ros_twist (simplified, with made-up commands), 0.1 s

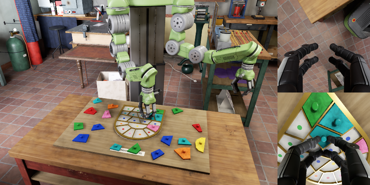R 469 -72 41, 0 -1 -100, 90 43 0, 12, tips 18 -13 147, 18 14 147, -18 6 144, -18 -9 144. L 393 492 106, 0 -1 -100, -77 -64 1, 26, tips 18 21 147, 18 -21 147, -18 -21 147, -18 21 147. Base. Camera 1410 -205 716, -87 8 -49, 10 99 -1

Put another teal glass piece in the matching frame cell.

right_twist: {linear: {x: 0.002, y: 0.001, z: 0.061}, angular: {x: 0.00, y: 0.00, z: 0.00}}
right_gripper: {position: 0.020}
right_thumb: {thumb_x: 0.000, thumb_y: -0.043, thumb_z: -0.010}
right_index: {index_x: 0.000, index_y: 0.041, index_z: -0.009}
right_middle: {middle_x: 0.000, middle_y: 0.070, middle_z: 0.000}
right_ring: {ring_x: 0.000, ring_y: -0.049, ring_z: -0.001}
left_twist: {linear: {x: 0.000, y: 0.000, z: 0.000}, angular: {x: 0.00, y: 0.00, z: 0.00}}
left_gripper: {position: 0.026}
left_thumb: {thumb_x: 0.000, thumb_y: 0.000, thumb_z: 0.000}
left_index: {index_x: 0.000, index_y: 0.000, index_z: 0.000}
left_middle: {middle_x: 0.000, middle_y: 0.000, middle_z: 0.000}
left_ring: {ring_x: 0.000, ring_y: 0.000, ring_z: 0.000}
cmd_vel: {linear: {x: 0.000, y: 0.000}, angular: {z: 0.00}}
